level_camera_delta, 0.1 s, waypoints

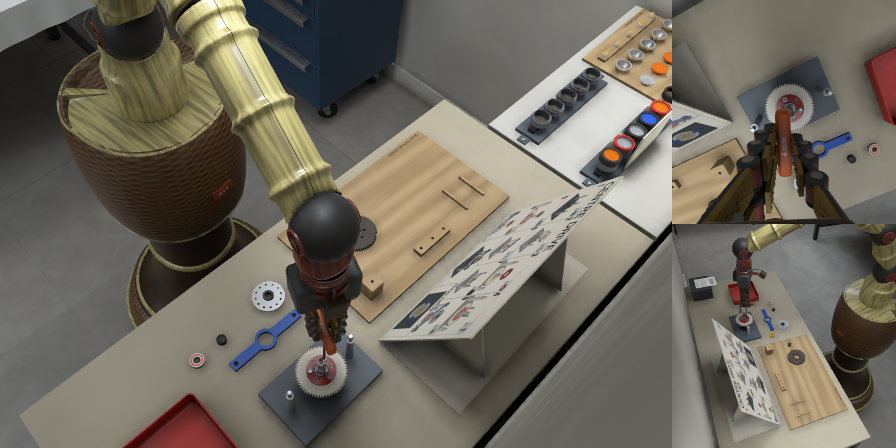R -8 837 377, 0 100 0, -94 0 -35, 15. Base. Camera 1039, 1 83 56, 100 -1 0

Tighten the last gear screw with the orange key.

R499489500500500500485 B500499500
